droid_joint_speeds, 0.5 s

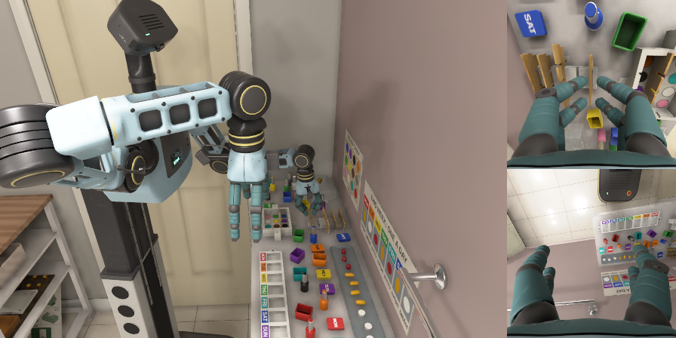R joints -2 122 23 118 -53 91 126, 366 -305 455, 0 0 -100, 0 100 0, 112, tips 19 -66 131, 19 66 131, -19 66 131, -19 -66 131. L joints 12 20 -11 94 19 -96 20, 476 271 74, 11 2 -99, -99 -13 -11, 12, tips 19 14 131, 19 -14 131, -19 -14 131, -19 14 131. Torso joints 865. Base. Camera 467 -841 831, -15 87 -46, 99 14 -5

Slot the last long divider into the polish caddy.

[0.01, 0.00, 0.00, 0.01, 0.00, 0.00, 0.00, 0.00, 0.000, 0.000, 0.000, 0.000, 0.000, 0.000, 0.000, 0.000, 0.000, 0.000, 0.000, 0.000, 0.27, -0.10, -0.07, -0.60, -0.04, 0.34, -0.11, 0.89, 0.000, 0.000, 0.000, 0.000, 0.000, 0.000, 0.000, 0.000, 0.000, 0.000, 0.000, 0.000, 0.000, 0.000, 0.000, 0.000]
